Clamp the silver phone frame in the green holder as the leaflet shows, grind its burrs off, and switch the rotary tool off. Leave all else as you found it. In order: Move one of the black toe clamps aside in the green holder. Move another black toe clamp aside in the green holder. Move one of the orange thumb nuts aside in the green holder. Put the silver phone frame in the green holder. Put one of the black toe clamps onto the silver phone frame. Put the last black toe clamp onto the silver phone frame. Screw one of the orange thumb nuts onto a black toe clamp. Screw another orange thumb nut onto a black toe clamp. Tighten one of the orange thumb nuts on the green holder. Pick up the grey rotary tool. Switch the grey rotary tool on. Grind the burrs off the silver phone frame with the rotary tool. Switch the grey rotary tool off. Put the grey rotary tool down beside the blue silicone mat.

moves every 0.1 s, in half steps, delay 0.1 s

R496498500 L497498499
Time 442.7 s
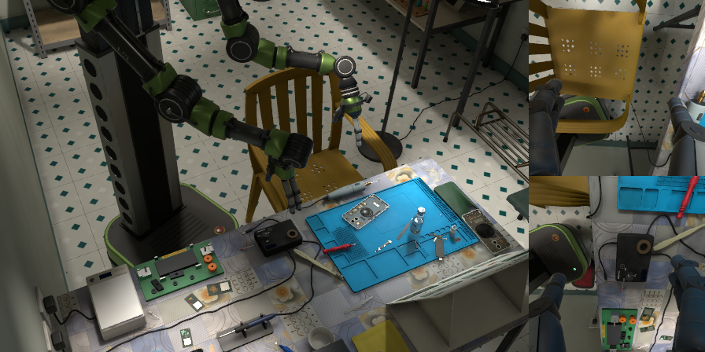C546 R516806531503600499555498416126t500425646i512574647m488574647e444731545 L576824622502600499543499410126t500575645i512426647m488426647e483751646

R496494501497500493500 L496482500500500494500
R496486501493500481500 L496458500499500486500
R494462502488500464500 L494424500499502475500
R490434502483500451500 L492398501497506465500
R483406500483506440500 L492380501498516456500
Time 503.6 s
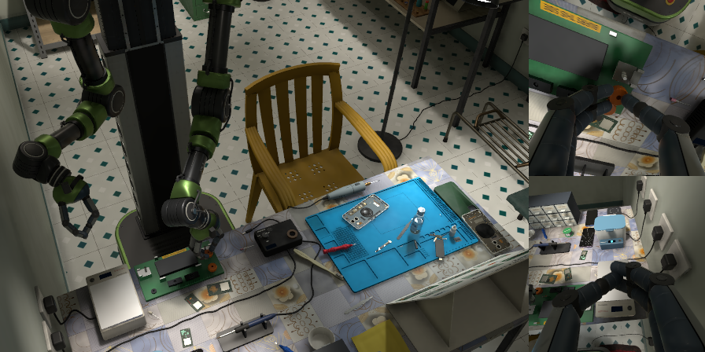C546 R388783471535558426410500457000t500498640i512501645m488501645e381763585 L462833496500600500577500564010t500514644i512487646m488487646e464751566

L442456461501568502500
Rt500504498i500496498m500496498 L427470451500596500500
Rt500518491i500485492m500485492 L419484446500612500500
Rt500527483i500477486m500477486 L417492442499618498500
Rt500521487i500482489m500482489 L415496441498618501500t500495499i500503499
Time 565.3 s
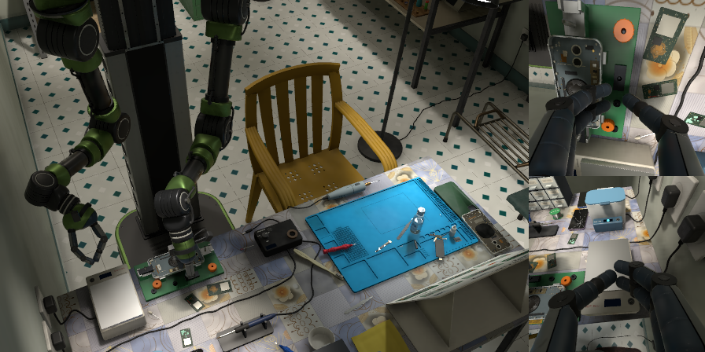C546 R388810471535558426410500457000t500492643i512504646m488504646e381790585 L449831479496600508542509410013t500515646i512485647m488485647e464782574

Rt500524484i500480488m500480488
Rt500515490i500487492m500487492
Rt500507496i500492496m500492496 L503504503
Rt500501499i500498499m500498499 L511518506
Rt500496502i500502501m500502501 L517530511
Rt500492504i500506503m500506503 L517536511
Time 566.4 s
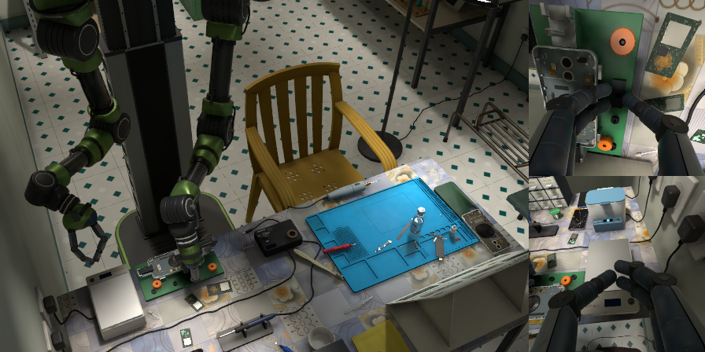C546 R388810471535558426410500457000t500491643i512505646m488505646e381790585 L451839481496600509543510410013t500515646i512485647m488485647e465783576

Rt500524484i500480488m500480488
Rt500515490i500487492m500487492
Rt500507496i500493496m500493496
Rt500502499i500498499m500498499 Lt500498500i500501500m500501500
Rt500496502i500502501m500502501 Lt500494498i500504499m500504499
Rt500492504i500506503m500506503 Li500505498
Lt500494498m500505499
Rt500493503
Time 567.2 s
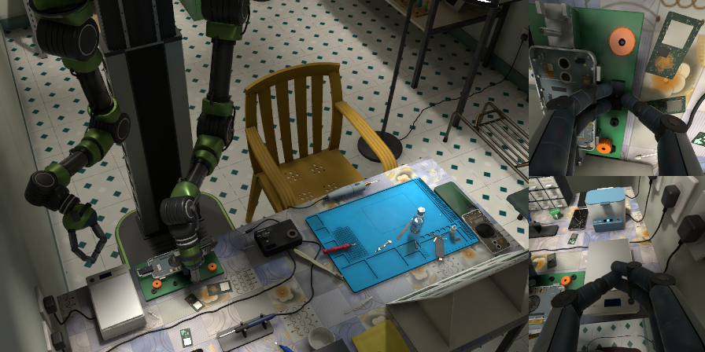C546 R388810471535558426410500457000t500497640i512502645m488502645e381790585 L451840480496600509543510410011t500514645i512486647m488486646e465783576

Rt500500501i500499500m500499500
Rt500514493i500488494m500488494
Rt500525484i500479488m500479488
Rt500524484i500480488m500480488 Lt500494498i500505499m500504499
Rt500515491i500487492m500487492
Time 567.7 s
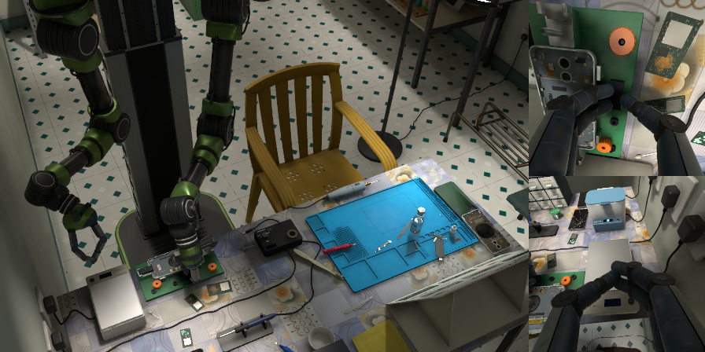C546 R388810471535558426410500457000t500498640i512501644m488501644e381790585 L451840480496600509543510410008t500512645i512487646m488488646e465783576

Rt500507496i500493496m500492496 Lt500493497i500506498m500505498
Rt500501500i500497499m500497499 L501498502
Rt500496502i500502501m500502501
Rt500492504i500506503m500506503 Li500507498m500506498
Rt500492503 L501494502t500495498m500505498
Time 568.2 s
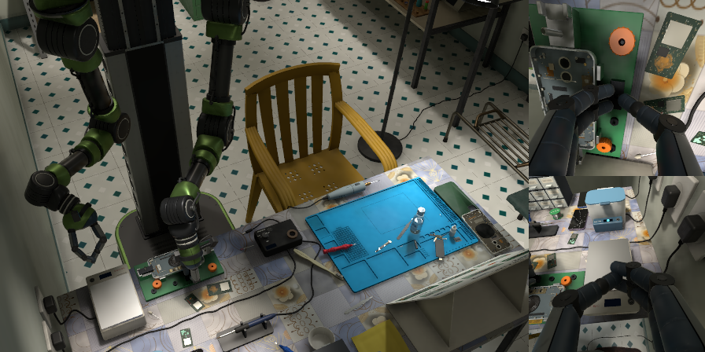C546 R388810471535558426410500457000t500498640i512501644m488501645e381790585 L451839480496600509543510410003t500509643i512489645m488489646e465783576

L501488502t500494498i500506498m500506498
Rt500499500i500499499m500499499 L501480502
Rt500514493i500488494m500488494 L499472503
Rt500526485i500479488m500479488 L499468503
Rt500524485i500480488m500480488 L500468504
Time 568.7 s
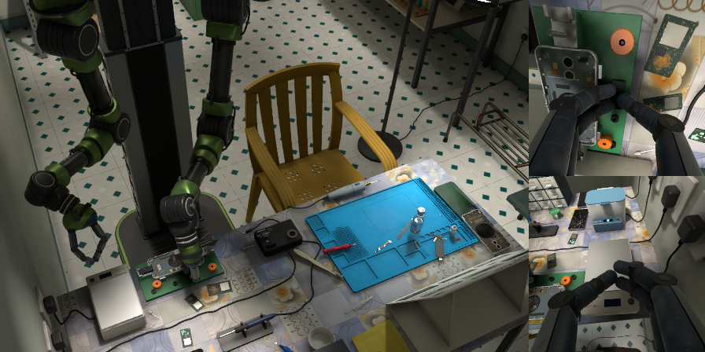C546 R388810471535558426410500457000t500494641i512503645m488503645e381790585 L452837480496600509543510410002t500509644i512490646m488490646e465783576

Rt500514491i500487492m500487492
Rt500507496i500492496m500492496 L501488502
Rt500501499i500497499m500497499
Rt500496502i500502501m500502501
Rt500492504i500506503m500506503
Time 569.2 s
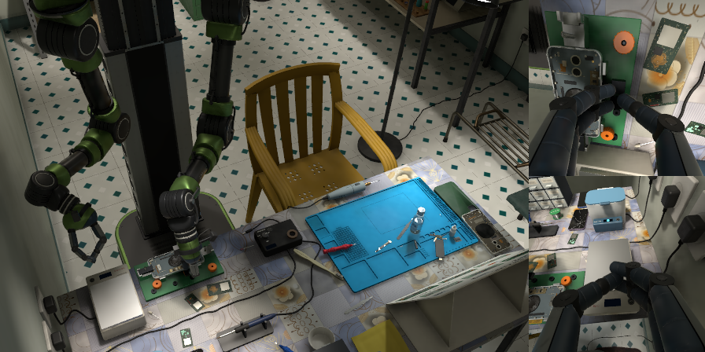C546 R388810471535558426410500457000t500498640i512501644m488501644e381790585 L451833481496600509543510410003t500509644i512490646m488490646e465783576

L501496504
L507482517
Rt500500501i500499499m500499499 L514464535
Rt500514493i500488494m500488494 L524460561
Rt500525485i500479488m500479488 L532470582
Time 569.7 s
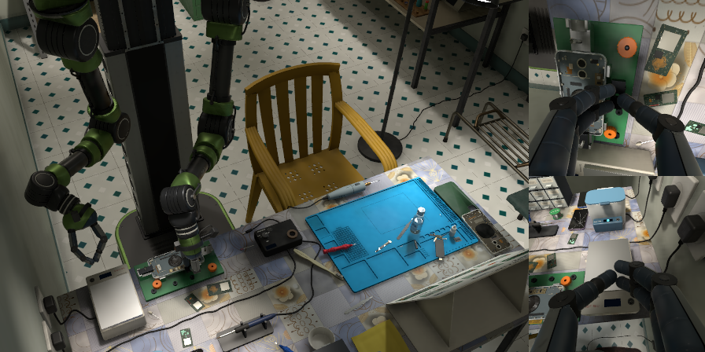C546 R388810471535558426410500457000t500493643i512504646m488504646e381790585 L453830483496600509543510410003t500509644i512490646m488490646e465783577

Rt500524484i500480488m500480488 L533486588
Rt500515490i500486492m500486492 L530496583
Rt500507496i500492496m500492496 L524506568
Rt500501499i500497499m500497499 L520516552
Rt500496502i500502501m500502501 L513516534
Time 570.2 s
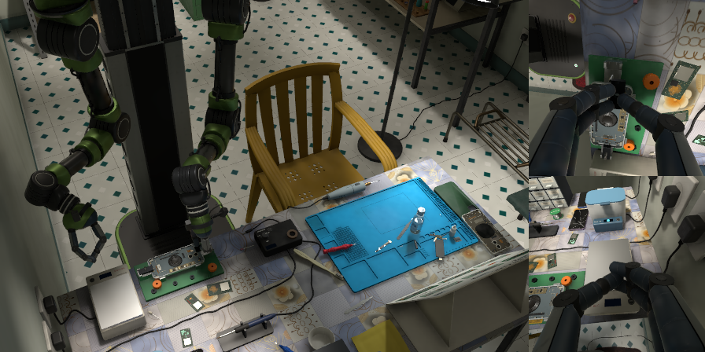C546 R388810471535558426410500457000t500499639i512500644m488500644e381790585 L458828499496600508543509410003t500509644i512490646m488490646e469789592

Rt500492504i500506503m500506503
Rt500493503
hold
Rt500500501i500499499m500499499
Rt500514493i500488494m500488494
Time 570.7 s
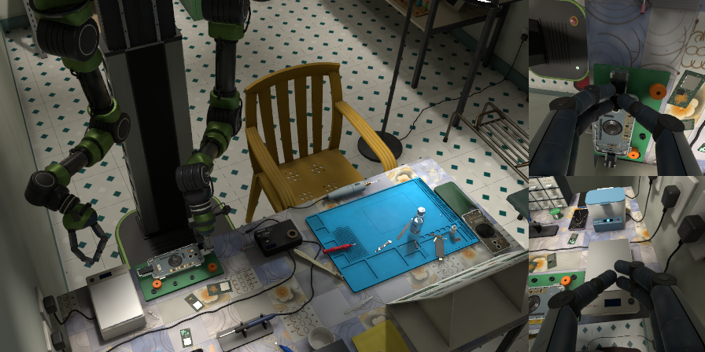C546 R388810471535558426410500457000t500491643i512506647m488505647e381790585 L460830502496600509543510410003t500509644i512490646m488490646e470790596

Rt500525485i500479488m500479488
Rt500524484i500480488m500480488
Rt500515490i500487492m500487492
Rt500507496i500493496m500493496
Rt500502499i500497499m500498499
Rt500496502i500502501m500502501
Rt500492504i500505503m500505503
Rt500492503i500505502m500505502
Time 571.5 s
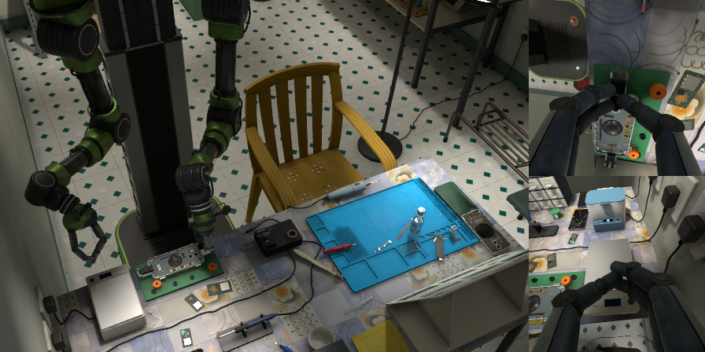C546 R388810471535558426410500457000t500498640i512501644m488501644e381790585 L460830502496600509543510410003t500509644i512490646m488490646e470790596

hold
Rt500500501i500499499m500499499 L498500501
Rt500515493i500488494m500488494 L499500503498502501500
Rt500526485i500479488m500479488 L499502503
Rt500524484i500480488m500480488 L499506503
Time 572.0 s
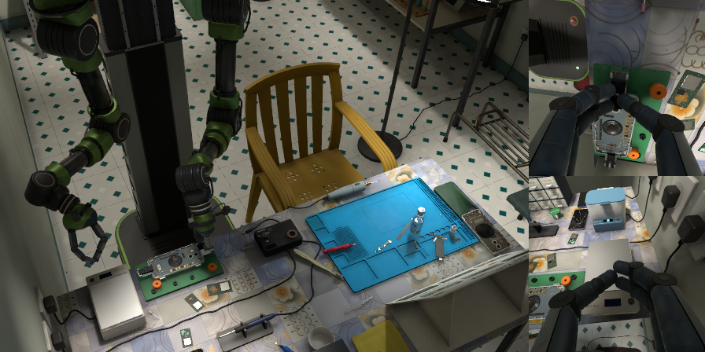C546 R388810471535558426410500457000t500494642i512503645m488503645e381790585 L459830502496600509542510410003t500509644i512490646m488490646e470790596

Rt500515491i500486493m500486493 L499510503
Rt500507495i500492496m500492496 L499514503
Rt500501499i500497499m500497499 L499514503
Rt500496502i500502501m500502501 L501514502
Rt500492504i500506503m500506503 L501514502
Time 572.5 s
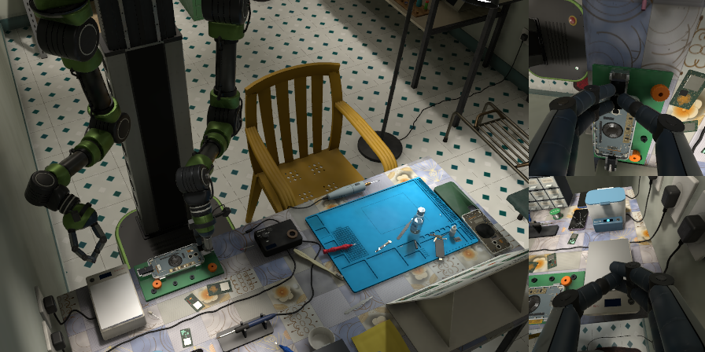C546 R388810471535558426410500457000t500498640i512500644m488500644e381790585 L459832502496600508542509410003t500509644i512490646m488490646e470790597

Rt500493503 L501514502
L499514503
Rt500501500i500499500m500499500 L499512503
Rt500514493i500488494m500488494 L499512503
Rt500525485i500479488m500479488
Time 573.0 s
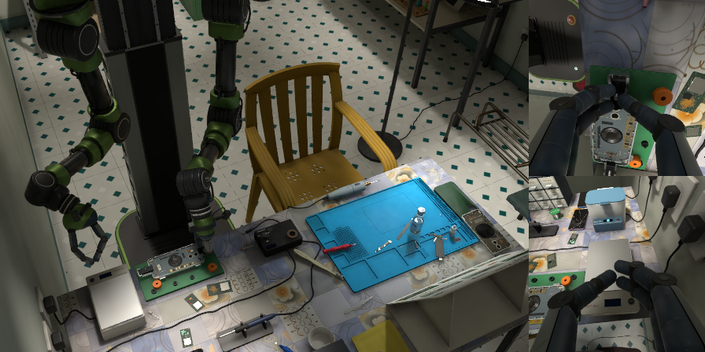C546 R388810471535558426410500457000t500491643i512505647m488505647e381790585 L459835502496600508542509410003t500509644i512490646m488490646e470790597

Rt500524484i500480487m500480487
Rt500514491i500487492m500487492
Rt500507496i500493496m500493496
Rt500501500i500498499m500498499
Rt500495503i500502502m500502502 L501498502
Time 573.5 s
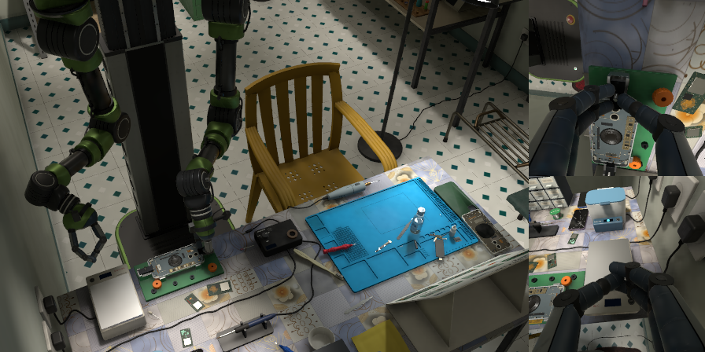C546 R388810471535558426410500457000t500500639i512500643m488500643e381790585 L459836502496600508542509410003t500509644i512489646m488489646e470790597

Rt500491504i500506503m500506503
hold
hold
Ri500501501m500501501
Rt500500501m500499500
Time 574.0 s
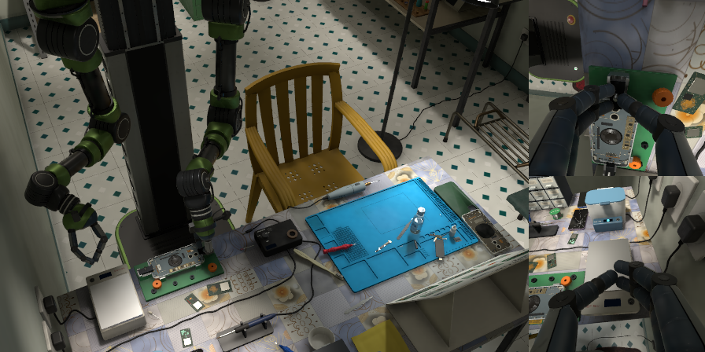C546 R388810471535558426410500457000t500491643i512506646m488506646e381790585 L459836502496600508542509410003t500509644i512489646m488489646e470790597

Rt500511496i500491496m500491496 L499500503
Rt500522488i500481490m500482490 Lt500499499i500502499m500502499
Rt500527482i500477486m500478486 Lt500505501i500497500m500497500
Rt500519488i500483490m500483490 Lt500508502i500495501m500495501
Rt500510494i500490494m500490494 Lt500508502m500494501
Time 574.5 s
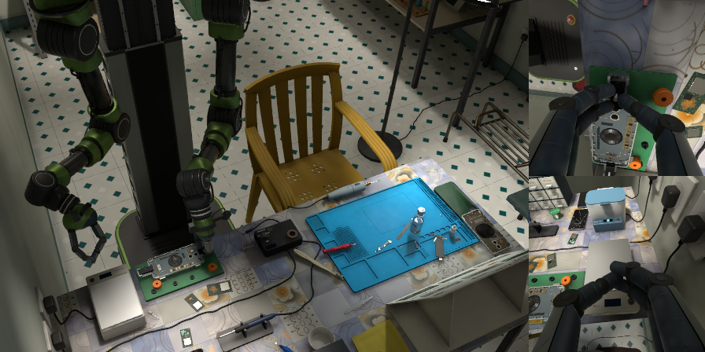C546 R388810471535558426410500457000t500500639i512499644m488500644e381790585 L459836502496600508542509410003t500510644i512489646m488489646e470790597

Rt500504498i500495498m500495498 Lt500507502
Rt500498501i500499500m500499500 Lt500502500m500498500
Rt500493503i500504502m500504502 L501496502i500499500
Rt500492503i500506502m500505502 L501492502
Rm500505502 L501482502
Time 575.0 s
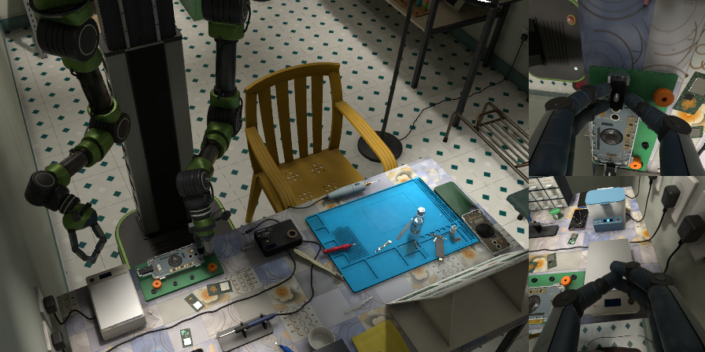C546 R388810471535558426410500457000t500498640i512501645m488501645e381790585 L459836502496600508542509410016t500518645i512485647m488484647e470790597

L498472501
Rt500500501i500499500m500499500 L490458497
Rt500514493i500488494m500488494 L485458495
Rt500525485i500479488m500479488 L488468496
Rt500524484i500480487m500480487
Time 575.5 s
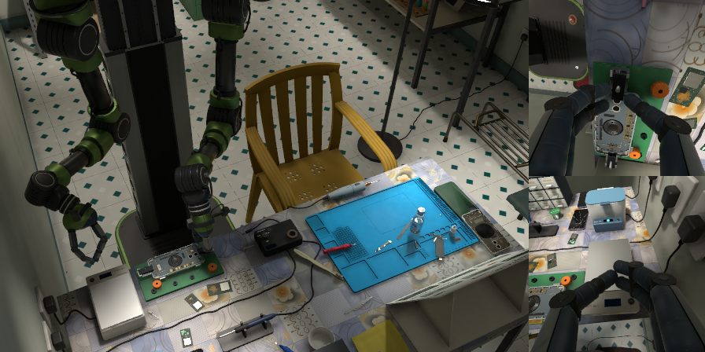C546 R388810471535558426410500457000t500495642i512503645m488503645e381790585 L458830501496600508542509410016t500517645i512484647m488484647e470790596

Rt500515491i500486492m500487492
Rt500507496i500492496m500492496
Rt500501499i500497499m500497499
Rt500496502i500502501m500502501 L500498500t500503500i500497500m500497500
Rt500492504i500506503m500506503 L508496482497510499500t500506500i500494500m500494500
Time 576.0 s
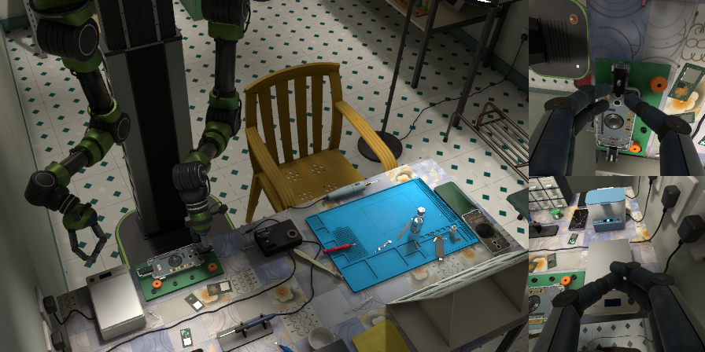C546 R388810471535558426410500457000t500498639i512501644m488501644e381790585 L457828501496600508542509410017t500518645i512484647m488484647e470789595

L515494457494524496500
Rt500493503 L523498439490538495500
Rt500499500i500499499m500499499 L525504432488546496500
Rt500514493i500488494m500488494 L521516444488544496500
Rt500525485i500479488m500479488 L516524459488536498500
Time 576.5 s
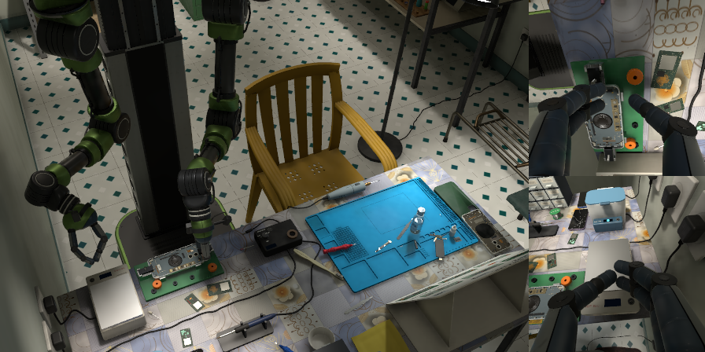C546 R388810471535558426410500457000t500492642i512504646m488504646e381790585 L461828491499600504522504403028t500523645i512478647m488478647e470788591

Rt500524485i500480488m500480488 L508522477493524498500
Rt500515491i500487492m500487492 L505514490496512500500
Rt500507496i500492496m500492496
Rt500501499i500497499m500497499 L501500502
Rt500496502i500502501m500502501
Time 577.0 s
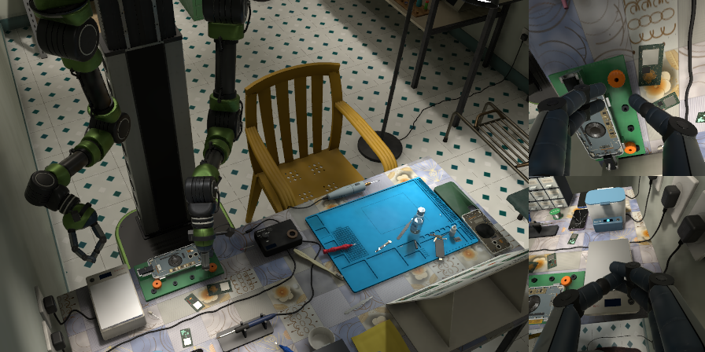C546 R388810471535558426410500457000t500499639i512500644m488500644e381790585 L462832487500600500509500400028t500523645i512478647m488478647e471788589

Rt500492504i500506503m500506503
hold
L501500502
Rt500499500i500499499m500499499 L510510503
Rt500514493i500488494m500488494 L519522503
Rt500525485i500479488m500479488 L523532504
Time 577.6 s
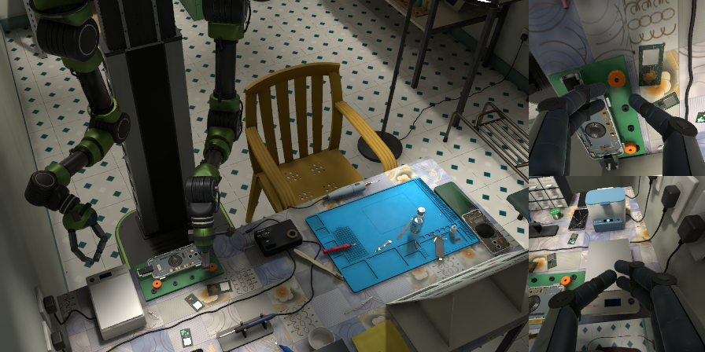C546 R388810471535558426410500457000t500491643i512505647m488505647e381790585 L463832487500600500509500400028t500523645i512478647m488478647e471788589

Rt500524484i500480488m500480488 L519536503
Rt500515491i500486492m500486492 L512534504
Rt500507496i500492496m500492496 L506530504498500501500
Rt500501499i500497499m500497499 L503520503
Rt500496502i500502501m500502501
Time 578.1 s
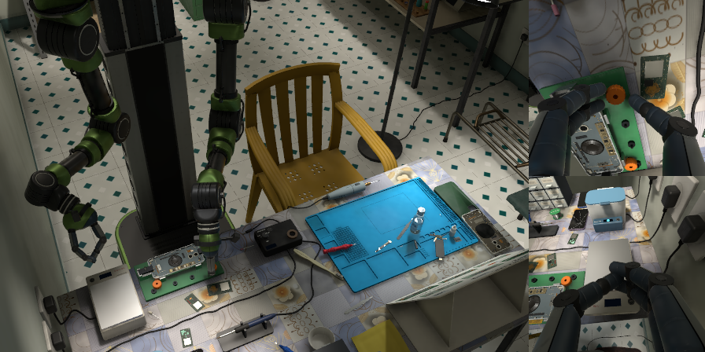C546 R388810471535558426410500457000t500499639i512500644m488500644e381790585 L466839487500600500509500400028t500523645i512478647m488478647e472788591

Rt500492504i500506503m500506503
hold
hold
Rt500501500i500498499m500498499 Lt500498500i500503500m500503500
Rt500515492i500487493m500487493 Lt500495500i500505500m500505500
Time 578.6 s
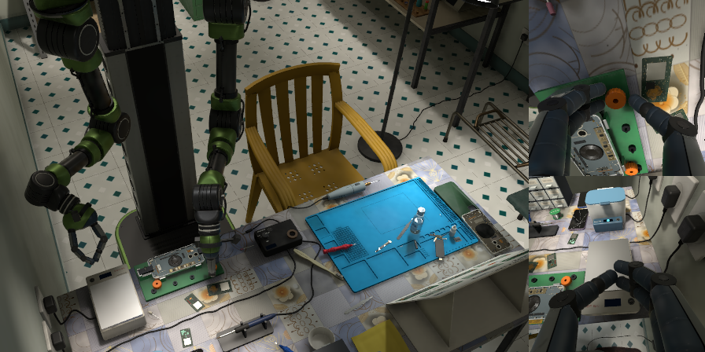C546 R388810471535558426410500457000t500491643i512505647m488505647e381790585 L466840487500600500509500400028t500523645i512478647m488478647e472789591

Rt500526484i500478487m500478487 Li500505500m500505500
Rt500524484i500480488m500480488 Lt500495500i500505500m500505500
Rt500514491i500487492m500487492 Lt500498500i500505500m500505500
Rt500507496i500493496m500493496 Li500502499m500502499
Rt500501499i500498499m500498499 Lt500495498i500503498m500503498
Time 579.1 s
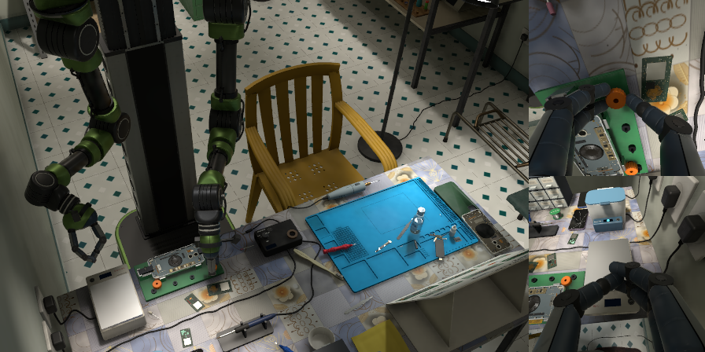C546 R388810471535558426410500457000t500500639i512500643m488500643e381790585 L466840487500600500509500400019t500519646i512484647m488483647e472789591

Rt500496502i500502501m500502501 Lt500492497i500505498m500505498
Rt500491504i500506503m500506503 Lt500491497i500506498m500506498
hold
Li500507498m500507498
Rt500501500i500499499m500499499
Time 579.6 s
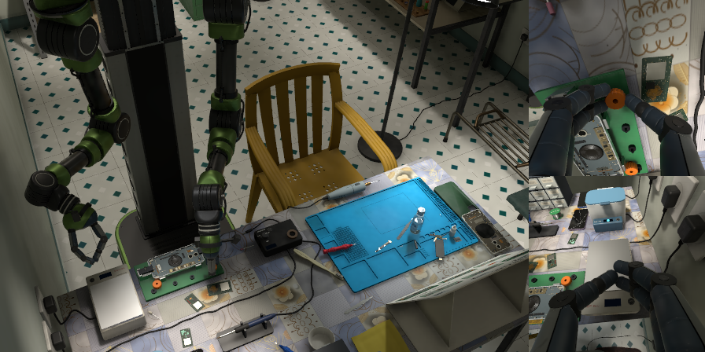C546 R388810471535558426410500457000t500491643i512506647m488506647e381790585 L466840487500600500509500400017t500518645i512484646m488483646e472789591

Rt500515493i500488494m500488494
Rt500526485i500479488m500479488
Rt500524484i500480488m500480488
Rt500515490i500486492m500486492
Rt500507496i500492496m500492496
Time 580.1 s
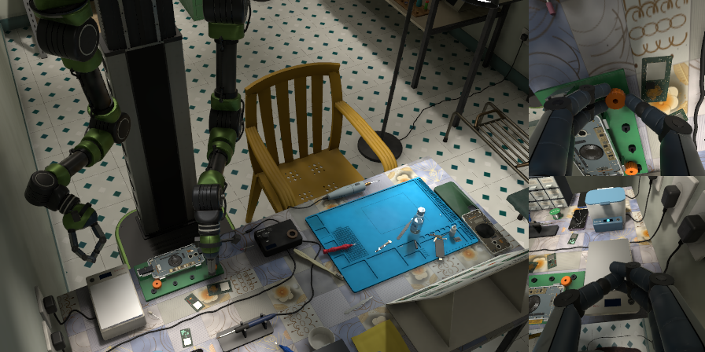C546 R388810471535558426410500457000t500499639i512500644m488500644e381790585 L466840487500600500509500400017t500518645i512484646m488483646e472789591

Rt500501499i500497499m500497499
Rt500496502i500502501m500502501 L499496503
Rt500492504i500506503m500506503 L499494503
Rt500492503 L499488503
L501484502
Rt500499500i500499499m500499499 L501478502
Rt500515493i500488494m500488494 L501474502
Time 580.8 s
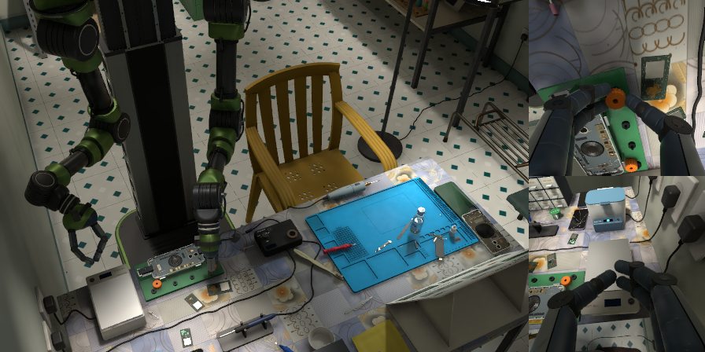C546 R388810471535558426410500457000t500491643i512506647m488506647e381790585 L466838487500600500509500400017t500518645i512484646m488483646e472789591

Rt500526485i500479488m500479488 L501470502
Rt500524485i500480488m500480488 L501470502
Rt500514491i500487492m500487492 L501478502
Rt500507496i500492496m500492496
Rt500501499i500497499m500497499
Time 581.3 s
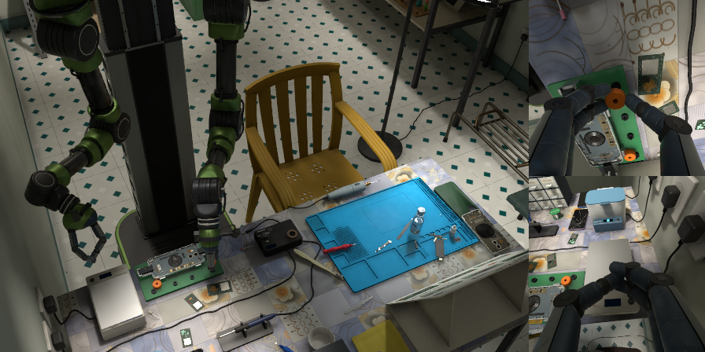C546 R388810471535558426410500457000t500500639i512500643m488500643e381790585 L466833487500600500509500400017t500518645i512484646m488483646e472788591

Rt500496502i500502501m500502501
Rt500492504i500506503m500506503
L499498503
L496484512500492500500
Rt500499500i500499499m500499499 L491468525500484500500
Rt500514493i500488494m500488494 L483462543500472500500
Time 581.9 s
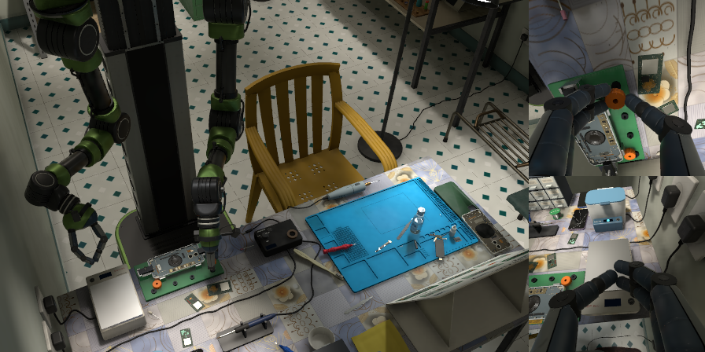C546 R388810471535558426410500457000t500492643i512506647m488506647e381790585 L466833488500600500510500400017t500518645i512484646m488483646e472788591

Rt500525485i500479488m500479488 L477468556500464500500
Rt500524485i500480488m500480488 L474484560500460500500
Rt500515491i500486492m500486492 L478498558502460499500
Rt500507496i500492496m500492496 L482510546502468499500
Rt500501499i500497499m500497499 L486518536502476499500
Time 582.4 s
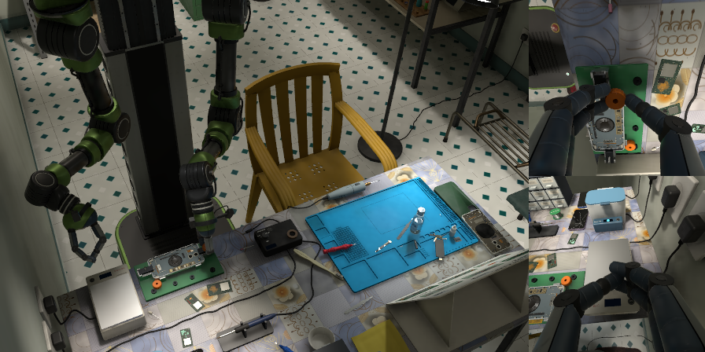C546 R388810471535558426410500457000t500500639i512500644m488500643e381790585 L462828498500600500533500405017t500518645i512484646m488483646e471790598

Rt500496502i500502501m500502501 L492516523
Rt500492504i500506503m500506503
Ri500505502m500505502 L498504505500498500500
hold
Rt500500499i500499499m500499499
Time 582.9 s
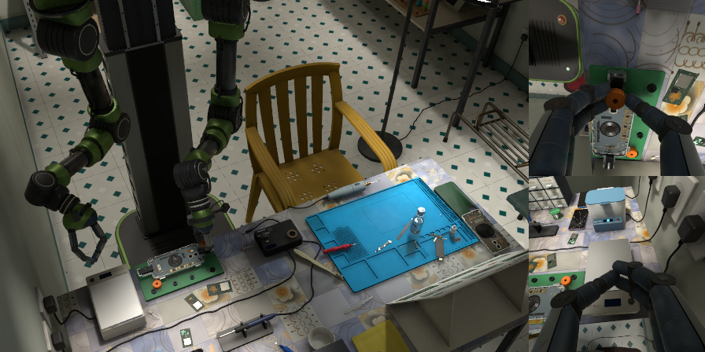C546 R388810471535558426410500457000t500493642i512505646m488505646e381790585 L460830502500600500543500409017t500518645i512484646m488483646e471790601

Rt500514493i500488494m500488494 L501498502
Rt500525485i500479488m500479488
Rt500524485i500480488m500480488
Rt500515491i500486492m500486492 L501502502
Rt500507496i500492496m500492496 L501506502
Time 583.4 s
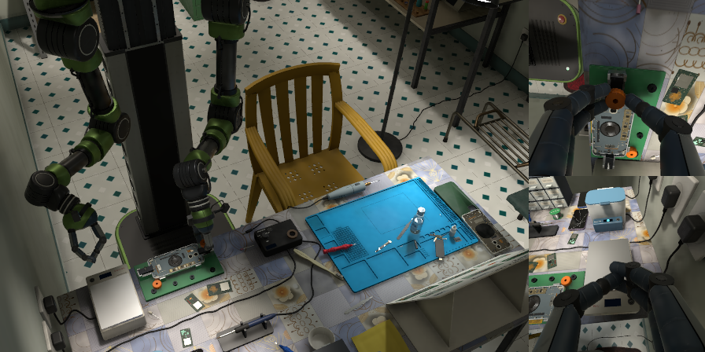C546 R388810471535558426410500457000t500500639i512500643m488500643e381790585 L460831502500600500543500410017t500518645i512484646m488483646e471790601

Rt500501499i500497499m500497499 L501510502
Rt500496502i500502501m500502501 L501512502
Rt500492504i500506503m500505503 L501512502
Rm500505502 L501510502
L501508502
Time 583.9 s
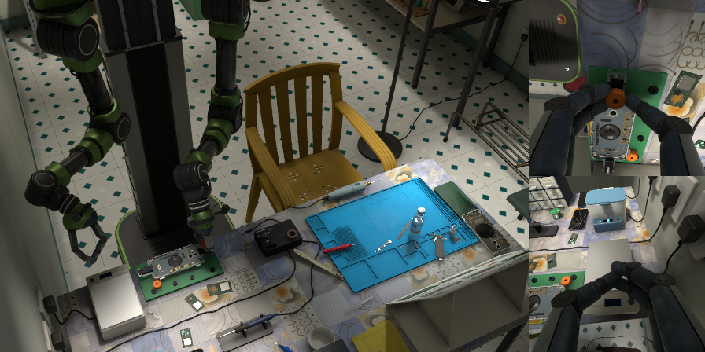C546 R388810471535558426410500457000t500497641i512502645m488502645e381790585 L460833502500600500543500410017t500518645i512484646m488483646e471791601

Rt500499500i500499499m500499499
Rt500514493i500488494m500488494
Rt500525484i500479487m500479488
Rt500524484i500480488m500480488
Rt500515491i500486493m500487493
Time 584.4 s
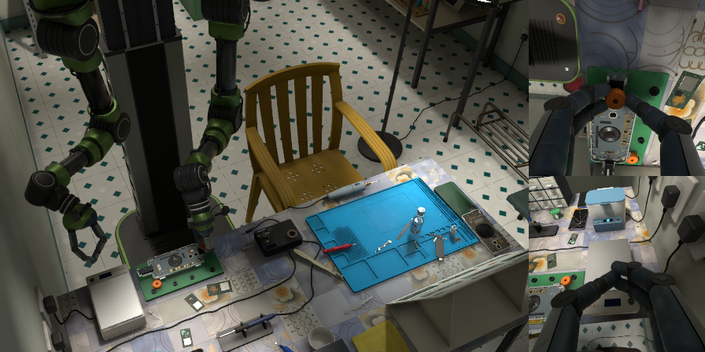C546 R388810471535558426410500457000t500498640i512501644m488501644e381790585 L460834502500600500543500410017t500518645i512484646m488483647e471791601

Rt500507496i500492496m500493496 Lt500494498i500505498m500506498
Rt500501499i500497499m500497499 L499500503498500501500t500497499i500502499m500503499
Rt500496502i500502501m500502501 L497502503t500501500i500499500m500499500
Rt500492504i500506503m500506503 Lt500502500i500498500m500498500
L498502505t500503500i500497500m500497500
L510502520t500504500i500496500m500496500
Rt500500501i500499499m500499499 L522500539t500505500i500494500m500495500
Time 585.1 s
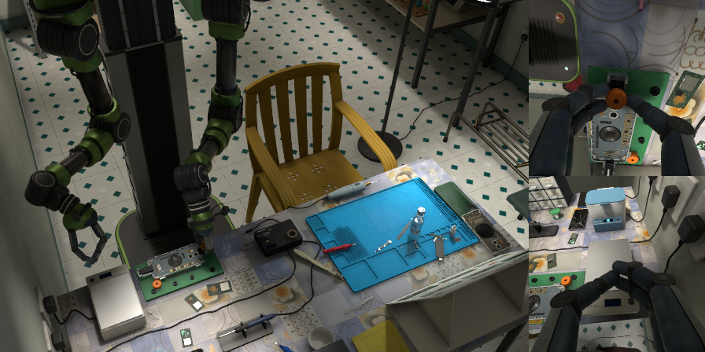C546 R388810471535558426410500457000t500493642i512504646m488504646e381790585 L460834502500600500543500410022t500520645i512482646m488481647e471791602

Rt500514493i500488494m500488494 L496498529t500505500
Rt500525484i500479488m500479488 L457498500t500503500
Rt500524484i500480488m500480488 L451498457t500502500
Rt500515490i500487492m500487492 L475498430
Rt500507496i500493496m500493496 L517498444t500495499
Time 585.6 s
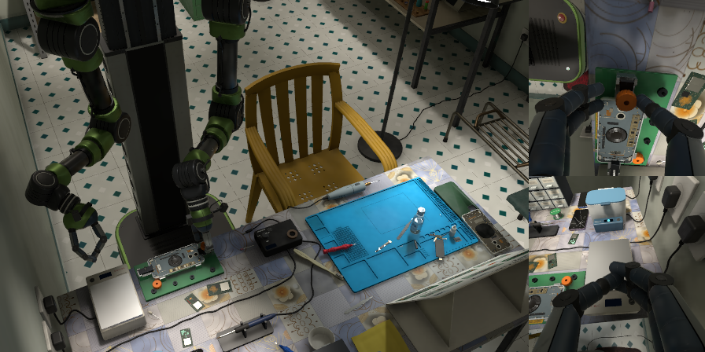C546 R388810471535558426410500457000t500500639i512499643m488499643e381790585 L457834504500600499543500410037t500531646i512476647m488477647e471791603

Rt500501499i500498499m500498499 L545498478
Rt500496502i500502501m500502501 L559498509t500497500
Rt500492504i500506503m500506503 L564500526i500512498
L541500544i500514498
Rt500493503 L507500562i500510498m500510498
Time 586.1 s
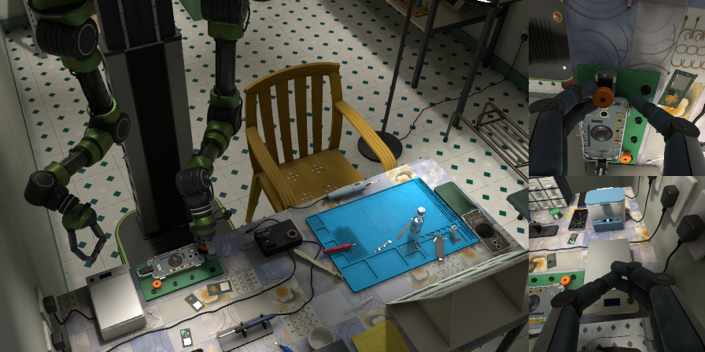C546 R388810471535558426410500457000t500497640i512502645m488502645e380790585 L462834499499600500543500410039t500525645i512471647m488467648e471790599

Rt500499500i500499500m500499500 L457500545i500501500m500512498
Rt500514493i500488494m500488494 L422498509i500498501m500505499
Rt500525485i500479488m500479488 L435498461i500497501m500501500
Rt500524485i500480488m500480488 L472498434m500499500
Rt500515491i500487492m500487492 L517498446t500495499
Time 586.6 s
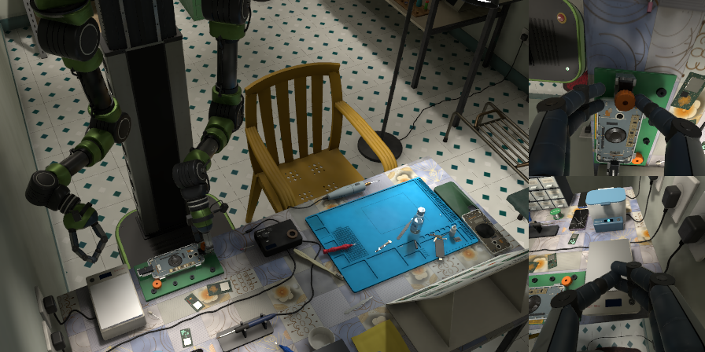C546 R388810471535558426410500457000t500498640i512501644m488501644e381790585 L457834504500600499543499410035t500529646i512477647m488477646e471791603

Rt500507496i500492496m500492496 L547498477t500499500
Rt500501499i500497499m500497499 L559498509
Rt500496502i500502501m500502501 L564500526i500511498
Rt500492504i500506503m500506503 L541500544i500514497m500501500
L508500564i500510498m500510499
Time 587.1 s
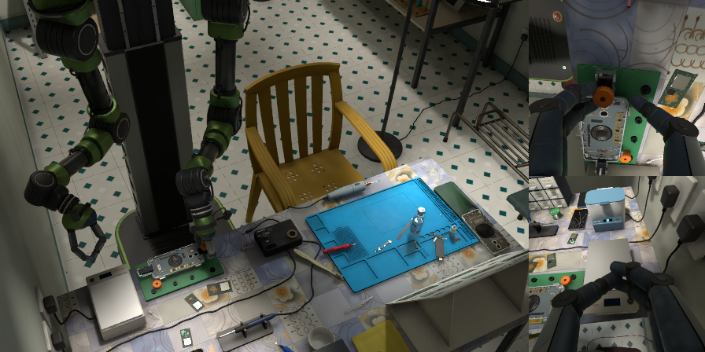C546 R388810471535558426410500457000t500498640i512501644m488501644e380790585 L462834499499600500543500410040t500525646i512470648m488467648e471790599

Rt500493503 L457500545i500502500m500512498
Rt500499500i500499499m500499499 L422498509i500498501m500506499
Rt500514493i500488494m500488494 L435498461m500501500
Rt500525485i500479488m500479488 L474498433m500499500
Rt500524485i500480488m500480488 L517498446t500495499
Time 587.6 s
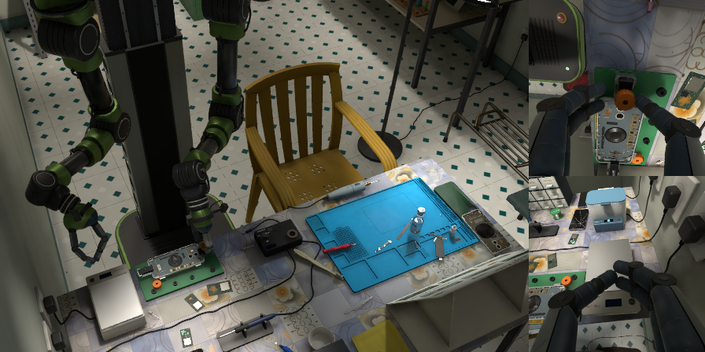C546 R388810471535558426410500457000t500494641i512503645m488503645e381790585 L457834504500600499543499410035t500529646i512477647m488478646e471791603

Rt500515491i500487492m500487492 L547498477t500498499m500499500
Rt500507496i500493496m500493496 L559498509i500504499
Rt500502499i500497499m500497499 L564500526i500512498
Rt500496502i500502501m500502501 L542500546i500514497
Rt500492504i500505503m500505503 L510500563i500511498m500510499
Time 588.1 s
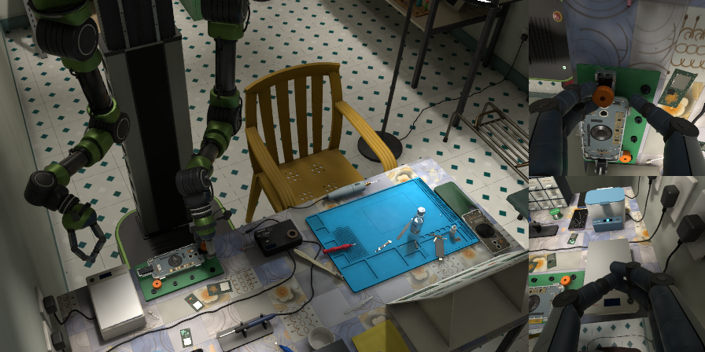C546 R388810471535558426410500457000t500499639i512501644m488501644e380790585 L462834499499600500543500410039t500524645i512470648m488467648e471790599

Rt500492503i500505502m500505502 L460500546i500502500m500513498
L422498509i500498501m500505499
Rt500500501i500499500m500499500 L434498464m500501500
Rt500514493i500488494m500488494 L472498434t500498500m500499500
Rt500525485i500479488m500479488 L517500446
